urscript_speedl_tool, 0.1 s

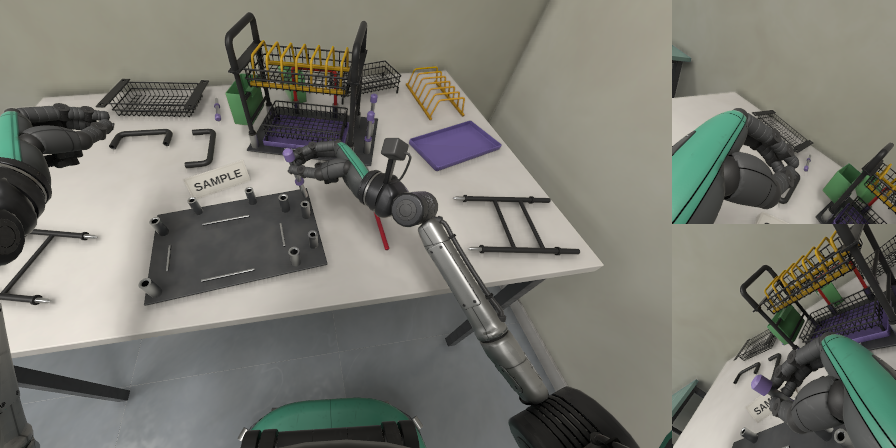R -68 341 385, -98 19 6, 5 -3 100, 5, tips 15 38 124, 24 57 125, 6 58 125, -10 41 59, -20 38 54. L -321 235 344, 39 38 84, 86 19 -48, 0, tips 16 -45 121, 24 -54 125, 6 -52 124, -9 -40 58, -21 -37 54. Base. Head -3 45. Camera 504, 1 80 60, 100 -1 0

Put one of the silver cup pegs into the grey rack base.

speedl(in_tool([-0.008, 0.014, -0.007, -0.10, 0.50, 0.24]), a=5) # right
rq_move(255) # right
set_thumb([0.000, 0.000, 0.000]) # right
set_index([0.000, 0.000, 0.000]) # right
set_middle([0.000, 0.000, 0.000]) # right
set_ring([0.000, 0.000, 0.000]) # right
set_little([0.000, 0.000, 0.000]) # right
speedl(in_tool([0.000, 0.000, 0.000, 0.00, 0.00, 0.00]), a=5) # left
rq_move(255) # left
set_thumb([0.000, 0.000, 0.000]) # left
set_index([0.000, 0.000, 0.000]) # left
set_middle([0.000, 0.000, 0.000]) # left
set_ring([0.000, 0.000, 0.000]) # left
set_little([0.000, 0.000, 0.000]) # left
set_base([0.000, 0.000, 0.00])
set_head([0.00, 0.00])
